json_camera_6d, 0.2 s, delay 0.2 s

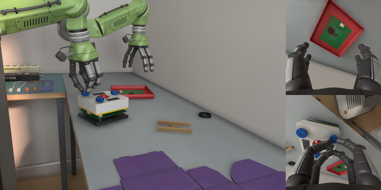R -177 -27 730, 7 91 42, -85 -16 50, 8, tips 16 -9 146, 18 15 145, -18 4 145, -18 -5 145. L -24 -131 1033, -4 97 26, -70 -21 68, 126, tips 18 73 147, 18 -73 147, -18 -73 147, -18 73 147. Base. Camera 270, 4 -96 -26
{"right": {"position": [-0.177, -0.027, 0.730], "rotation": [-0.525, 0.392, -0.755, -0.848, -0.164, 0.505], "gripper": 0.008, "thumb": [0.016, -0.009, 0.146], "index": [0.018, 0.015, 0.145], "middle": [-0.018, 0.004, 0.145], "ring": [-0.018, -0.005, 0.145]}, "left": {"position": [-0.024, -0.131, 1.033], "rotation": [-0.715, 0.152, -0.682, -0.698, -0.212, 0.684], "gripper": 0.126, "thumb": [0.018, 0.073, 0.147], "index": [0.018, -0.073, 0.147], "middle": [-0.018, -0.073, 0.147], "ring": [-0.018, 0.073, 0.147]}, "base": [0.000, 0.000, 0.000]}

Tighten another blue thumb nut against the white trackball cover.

{"right": {"position": [-0.175, -0.010, 0.729], "rotation": [-0.810, 0.311, -0.496, -0.572, -0.240, 0.784], "gripper": 0.000, "thumb": [0.018, 0.028, 0.119], "index": [0.018, -0.036, 0.105], "middle": [-0.018, -0.040, 0.103], "ring": [-0.018, 0.040, 0.103]}, "left": {"position": [-0.023, -0.130, 1.034], "rotation": [-0.715, 0.151, -0.682, -0.698, -0.213, 0.684], "gripper": 0.126, "thumb": [0.018, 0.073, 0.147], "index": [0.018, -0.072, 0.147], "middle": [-0.018, -0.072, 0.147], "ring": [-0.018, 0.073, 0.147]}, "base": [0.000, 0.000, 0.000]}
